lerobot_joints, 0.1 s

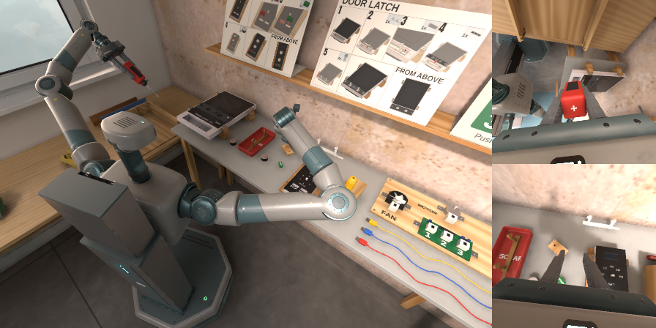R joints 147 76 -115 126 -93 94 66, 512 -469 961, 52 -19 -83, -35 -94 -1, 46. L joints 141 52 -121 59 -24 106 -71, 567 395 1135, -1 -70 -71, 100 -2 0, 42. Torso joints 445. Base. Camera -307 -513 1654, 65 23 -72, 33 -94 0
{"right_j1.pos": 147.4, "right_j2.pos": 76.1, "right_j3.pos": -115.4, "right_j4.pos": 125.6, "right_j5.pos": -92.8, "right_j6.pos": 94.2, "right_j7.pos": 65.6, "right_grip.pos": 36, "left_j1.pos": 140.6, "left_j2.pos": 52.2, "left_j3.pos": -120.7, "left_j4.pos": 59.0, "left_j5.pos": -23.6, "left_j6.pos": 105.8, "left_j7.pos": -71.3, "left_grip.pos": 33, "t1.pos": 445.3, "forward.pos": 0.0, "left.pos": 0.0, "turn_left.pos": 0.0}

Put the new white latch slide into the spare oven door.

{"right_j1.pos": 143.1, "right_j2.pos": 77.0, "right_j3.pos": -116.3, "right_j4.pos": 117.6, "right_j5.pos": -98.5, "right_j6.pos": 89.4, "right_j7.pos": 57.8, "right_grip.pos": 36, "left_j1.pos": 140.6, "left_j2.pos": 52.1, "left_j3.pos": -120.6, "left_j4.pos": 58.8, "left_j5.pos": -23.5, "left_j6.pos": 106.0, "left_j7.pos": -71.2, "left_grip.pos": 25, "t1.pos": 445.5, "forward.pos": 0.0, "left.pos": -0.1, "turn_left.pos": 0.0}
